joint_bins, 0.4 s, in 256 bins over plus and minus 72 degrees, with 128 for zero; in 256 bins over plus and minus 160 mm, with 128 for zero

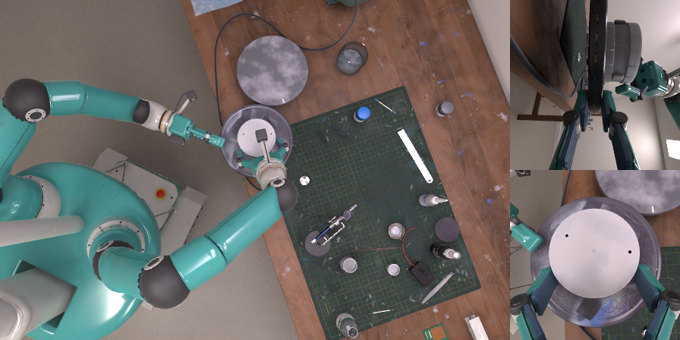R joints 33 12 96 21 56 89, 479 -395 104, 41 40 -82, 69 -72 0, 92. L joints -30 63 100 118 61 104, 451 -288 60, 7 -100 -1, 0 -1 100, 16. Torso joints 364. Camera 352 -440 1149, 7 3 -100, 43 -90 0

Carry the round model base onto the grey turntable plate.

126 127 126 127 130 131 223 128 126 128 127 127 131 0 128
